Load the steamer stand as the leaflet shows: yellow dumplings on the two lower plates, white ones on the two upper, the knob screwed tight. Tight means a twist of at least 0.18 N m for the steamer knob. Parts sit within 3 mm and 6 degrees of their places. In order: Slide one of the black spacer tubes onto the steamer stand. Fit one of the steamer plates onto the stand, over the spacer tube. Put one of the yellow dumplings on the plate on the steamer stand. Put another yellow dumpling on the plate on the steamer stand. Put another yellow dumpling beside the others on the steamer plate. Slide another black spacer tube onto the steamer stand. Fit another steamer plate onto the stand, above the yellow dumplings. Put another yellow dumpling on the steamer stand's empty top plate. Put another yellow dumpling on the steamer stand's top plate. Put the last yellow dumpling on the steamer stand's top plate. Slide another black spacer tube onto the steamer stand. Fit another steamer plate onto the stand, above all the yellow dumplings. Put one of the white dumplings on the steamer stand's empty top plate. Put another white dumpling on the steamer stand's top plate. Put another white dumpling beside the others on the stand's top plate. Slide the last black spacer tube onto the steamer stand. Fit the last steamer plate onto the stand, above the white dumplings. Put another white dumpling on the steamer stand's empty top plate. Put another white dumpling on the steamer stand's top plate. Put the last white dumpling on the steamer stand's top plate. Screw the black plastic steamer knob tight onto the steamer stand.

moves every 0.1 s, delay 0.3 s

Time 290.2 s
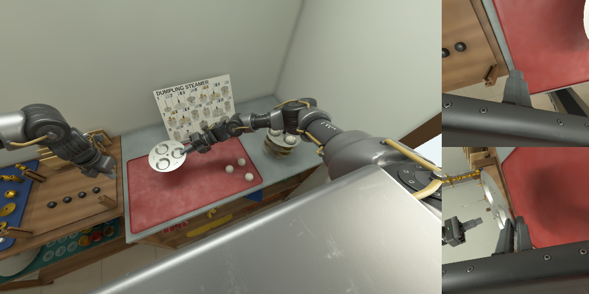C555 R461653350413546484546589509007e571591343 L394644313500600500599500486000e364547268 E478554

R553472506500520501500
R554473506500520501500
R555473506500519501500
R556474507499520501500
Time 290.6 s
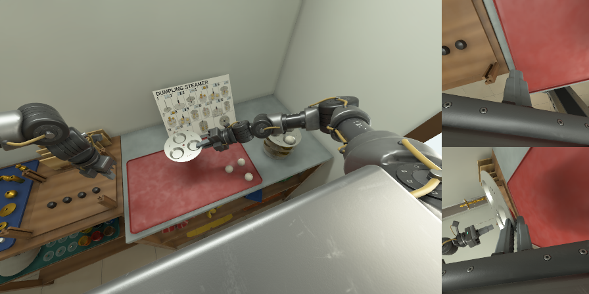C555 R481643352412546508546589496007e597586337 L394644313500600500599500486000e364547268 E478554

R557476506500520501500e548478472
R559480506500520500500
R560483506500520500500
R561487507500520500500
